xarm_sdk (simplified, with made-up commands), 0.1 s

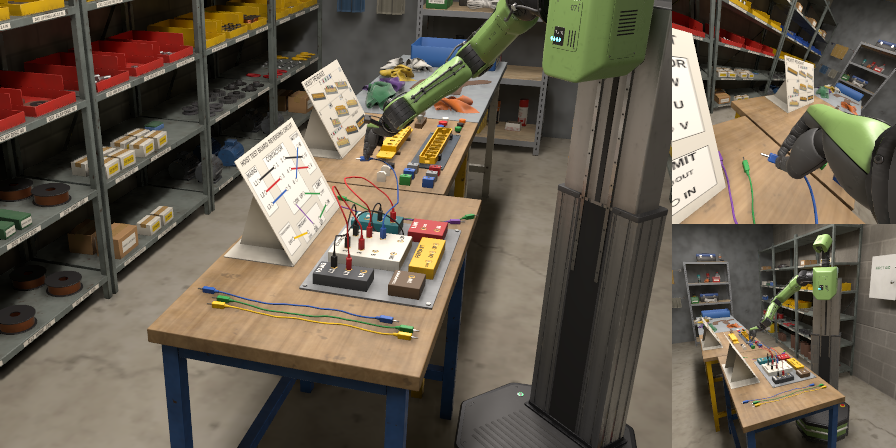R 255 -581 966, 14 -28 -95, -40 -89 21, 0, tips 15 40 123, 17 53 123, 7 45 63, -10 43 56. Base. Camera 1458 1218 1676, -48 -78 -40, -86 52 1
arm.set_servo_cartesian([254.7, -581.3, 966.4, 167.6, -13.7, -21.0])
arm.set_gripper_position(0)
arm.move_thumb(15.0, 40.1, 122.9)
arm.move_index(17.0, 53.4, 123.5)
arm.move_middle(6.9, 45.1, 63.0)
arm.move_ring(-10.0, 42.7, 55.8)
base.move(0.0, 0.0, 0.0)

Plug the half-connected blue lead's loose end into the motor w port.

arm.set_servo_cartesian([256.5, -580.6, 967.1, 167.7, -13.6, -21.0])
arm.move_thumb(17.8, 56.7, 116.1)
arm.move_index(19.6, 38.0, 116.4)
arm.move_middle(6.9, 45.2, 62.9)
arm.move_ring(-9.9, 42.7, 55.8)
base.move(0.0, 0.0, -1.6)
